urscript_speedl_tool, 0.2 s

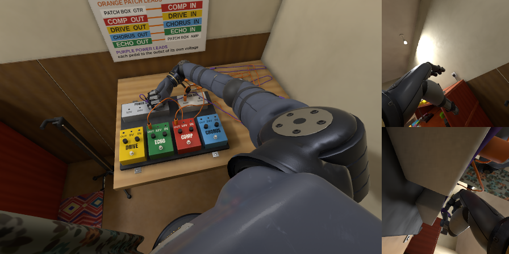R -192 531 499, -93 34 -11, 11 -2 -99, 0, tips 17 37 107, 18 56 108, 7 45 63, -10 43 55, -22 42 50. L -528 306 84, -58 50 64, 34 87 -36, 96, tips 15 12 123, 21 -106 124, 4 -106 125, -13 -107 122, -28 -104 102. Base. Head -42 55. Camera 605, 0 82 57, 100 0 0

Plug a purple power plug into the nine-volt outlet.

speedl(in_tool([-0.054, -0.003, -0.019, 0.00, 0.00, 0.00]), a=5) # right
rq_move(255) # right
set_thumb([0.000, 0.000, 0.000]) # right
set_index([0.000, 0.000, 0.000]) # right
set_middle([0.000, 0.000, 0.000]) # right
set_ring([0.000, 0.000, 0.000]) # right
set_little([0.000, 0.000, 0.000]) # right
speedl(in_tool([0.000, 0.000, 0.000, 0.00, 0.00, 0.00]), a=5) # left
rq_move(0) # left
set_thumb([0.000, 0.000, 0.000]) # left
set_index([0.000, 0.000, 0.000]) # left
set_middle([0.000, 0.000, 0.000]) # left
set_ring([0.000, 0.000, 0.000]) # left
set_little([0.000, 0.000, 0.000]) # left
set_base([0.000, 0.000, 0.00])
set_head([0.00, 0.00])
